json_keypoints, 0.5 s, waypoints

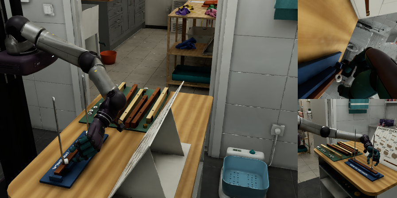R 529 -415 68, -75 -49 -45, 61 -78 -16, 18, tips 15 24 124, 15 69 125, 6 43 74, -10 40 66, -21 39 60. Base. Camera 1011 -1160 689, -26 86 -44, 96 28 0
{"arm": {"points": [618.7, -355.9, 121.2, 517.5, -400.3, 70.6, 540.5, -429.6, 64.6], "thumb": [15.2, 23.7, 124.3], "index": [15.0, 69.4, 125.3], "middle": [6.2, 43.4, 74.1], "ring": [-9.8, 40.2, 66.2], "little": [-21.3, 39.3, 59.7]}, "base": [0.0, 0.0, 0.000]}

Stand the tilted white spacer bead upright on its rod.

{"arm": {"points": [600.1, -373.1, 106.9, 499.2, -417.7, 56.0, 522.3, -447.3, 50.3], "thumb": [15.2, 23.3, 124.3], "index": [14.7, 69.6, 125.2], "middle": [6.1, 43.5, 73.6], "ring": [-9.7, 40.5, 65.6], "little": [-21.4, 39.4, 59.2]}, "base": [0.0, 0.1, 0.000]}
